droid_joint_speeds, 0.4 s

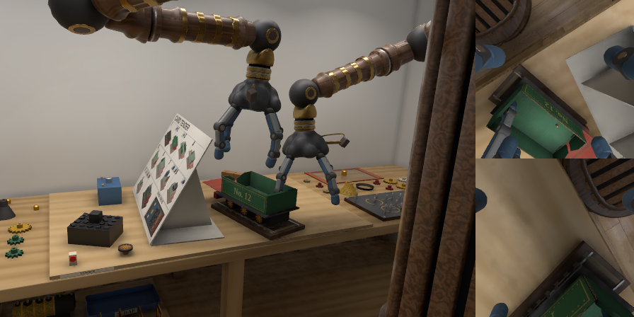R joints 26 77 -117 109 76 -73 -15, 489 -28 98, -14 -4 -99, -22 98 -1, 195, tips 0 -107 179, 107 0 179, 0 107 179, -107 0 179. L joints 52 79 -106 136 72 -94 11, 445 188 239, -3 11 -99, -25 96 12, 150, tips 0 85 179, 85 0 179, 0 -85 179, -85 0 179. Torso joints 494. Base. Camera -449 611 479, 88 -39 -25, -40 -92 5

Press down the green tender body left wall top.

[0.00, 0.00, 0.00, 0.00, 0.00, 0.00, 0.00, 0.00, 0.000, 0.000, 0.000, 0.000, 0.000, 0.000, 0.000, 0.000, 0.000, 0.000, 0.000, 0.000, 0.01, -0.17, -0.40, -0.11, -0.39, 0.13, 0.01, 0.23, 0.000, 0.000, 0.000, 0.000, 0.000, 0.000, 0.000, 0.000, 0.000, 0.000, 0.000, 0.000, 0.001, 0.000, 0.000, 0.000]
